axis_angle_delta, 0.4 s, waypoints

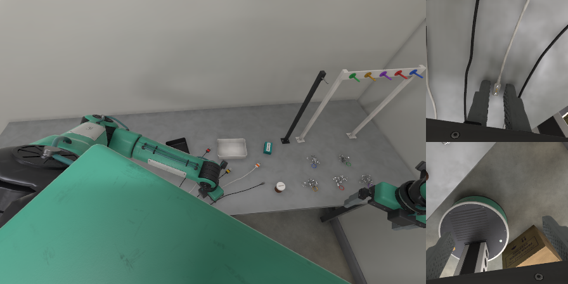R 440 -282 268, 0 1 -100, -1 -100 -1, 110. L 347 175 14, 0 -1 -100, -33 -94 1, 18. Head 29 55. Camera 118 34 800, 50 28 -82, 48 -88 0

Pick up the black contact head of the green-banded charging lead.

right position: 0.0 0.0 0.0
left position: 0.0 0.0 2.7; rotation: 0.80 0.60 0.00 0.5; gripper: 2.2
